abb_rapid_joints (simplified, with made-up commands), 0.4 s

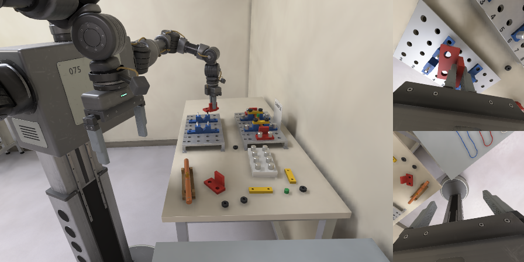R joints 119 27 -82 138 -84 33 -155, 352 -159 389, 0 0 -100, 0 -100 0, 110. L joints 69 106 -89 98 -70 3 -44, 212 697 159, 0 -1 -100, 80 -60 0, 12. Torso joints 859. Camera 680 -471 611, -40 81 -43, 90 42 -6
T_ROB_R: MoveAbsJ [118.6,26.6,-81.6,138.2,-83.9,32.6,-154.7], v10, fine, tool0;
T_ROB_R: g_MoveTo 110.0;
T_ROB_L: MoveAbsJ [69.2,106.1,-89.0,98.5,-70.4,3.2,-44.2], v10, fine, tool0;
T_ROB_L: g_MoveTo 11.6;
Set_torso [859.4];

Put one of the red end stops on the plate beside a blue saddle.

T_ROB_R: MoveAbsJ [118.7,26.7,-81.6,137.9,-84.0,32.8,-155.1], v10, fine, tool0;
T_ROB_L: MoveAbsJ [63.1,110.0,-99.8,83.6,-55.7,12.6,-82.7], v300, fine, tool0;
T_ROB_L: g_MoveTo 0.0;
Set_torso [858.4];
